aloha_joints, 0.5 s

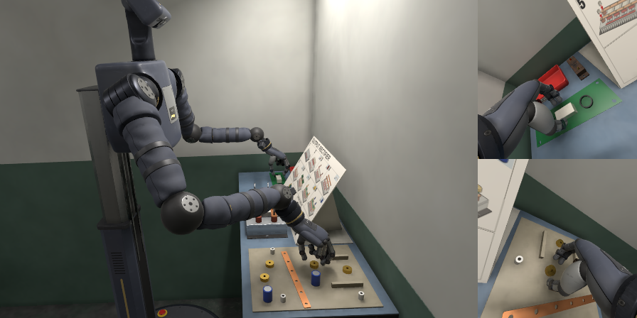R joints 31 38 -57 91 11 -66 71, 555 -236 884, 0 0 -100, 95 -31 0, 40, tips 15 19 124, 24 76 125, 6 72 125, -10 40 64, -21 39 58. L joints 2 39 -2 88 38 -52 2, 515 433 898, 0 0 -100, -100 -3 0, 36, tips 15 -21 125, 24 -73 125, 6 -73 125, -10 -40 66, -22 -39 60. Torso joints 868. Base. Camera 369 -1039 1475, -3 95 -32, 100 2 -4
[0.039, 0.685, -0.037, 1.531, 0.663, -0.907, 0.039, 0.38, 0.015, -0.021, 0.125, 0.024, -0.073, 0.125, 0.006, -0.073, 0.125, -0.010, -0.040, 0.066, -0.022, -0.039, 0.060, 0.538, 0.660, -0.997, 1.585, 0.194, -1.144, 1.243, 0.42, 0.015, 0.019, 0.124, 0.024, 0.076, 0.125, 0.006, 0.072, 0.125, -0.010, 0.040, 0.064, -0.021, 0.039, 0.058, 0.868, 0.000, 0.000, 0.000]

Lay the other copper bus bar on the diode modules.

[0.039, 0.685, -0.037, 1.531, 0.663, -0.907, 0.040, 0.38, 0.015, -0.021, 0.125, 0.024, -0.073, 0.125, 0.006, -0.072, 0.125, -0.010, -0.040, 0.065, -0.021, -0.039, 0.059, 0.541, 0.664, -0.994, 1.597, 0.201, -1.155, 1.239, 0.49, 0.015, 0.007, 0.126, 0.021, 0.089, 0.127, 0.005, 0.057, 0.113, -0.010, 0.040, 0.066, -0.021, 0.039, 0.060, 0.868, 0.000, 0.000, 0.000]
